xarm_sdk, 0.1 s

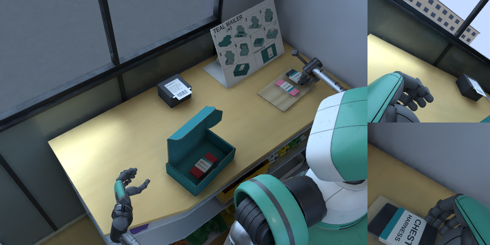R 646 -508 48, 23 6 -97, 26 -96 0, 51, tips 15 15 125, 21 81 126, 4 81 125, -13 75 122, -28 77 109. L 434 401 141, 39 -86 -33, -91 -42 1, 48, tips 15 -15 124, 21 -78 126, 4 -78 125, -13 -79 122, -27 -81 110. Base. Camera -179 516 1205, 56 -26 -78, -43 -90 0
right.set_servo_cartesian([646.0, -507.9, 47.7, 179.7, -13.9, 15.4])
right.set_gripper_position(450)
right.move_thumb(15.2, 14.8, 124.5)
right.move_index(21.2, 80.5, 125.6)
right.move_middle(3.9, 80.7, 125.3)
right.move_ring(-12.5, 75.0, 122.0)
right.move_little(-27.6, 77.0, 108.8)
left.set_servo_cartesian([433.7, 401.0, 141.3, 178.8, -70.9, -64.1])
left.set_gripper_position(425)
left.move_thumb(14.7, -14.9, 124.4)
left.move_index(20.6, -77.9, 125.9)
left.move_middle(3.9, -78.0, 125.4)
left.move_ring(-12.8, -79.4, 122.0)
left.move_little(-27.4, -81.2, 109.7)
base.move(0.0, 0.0, 0.0)

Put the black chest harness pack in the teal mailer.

right.set_servo_cartesian([619.1, -501.7, 70.4, 179.9, -13.9, 15.4])
right.set_gripper_position(318)
right.move_thumb(16.2, 29.0, 122.5)
right.move_index(20.8, 71.8, 125.0)
right.move_middle(3.9, 76.1, 124.7)
right.move_ring(-12.6, 74.5, 122.0)
right.move_little(-27.6, 77.2, 108.9)
left.set_servo_cartesian([433.5, 401.1, 141.4, 178.9, -70.9, -64.1])
left.set_gripper_position(429)
left.move_thumb(14.9, -14.7, 125.0)
left.move_index(20.6, -78.1, 125.9)
left.move_middle(3.8, -77.9, 125.7)
left.move_ring(-12.9, -79.7, 121.9)
base.move(-0.1, -0.1, 0.0)
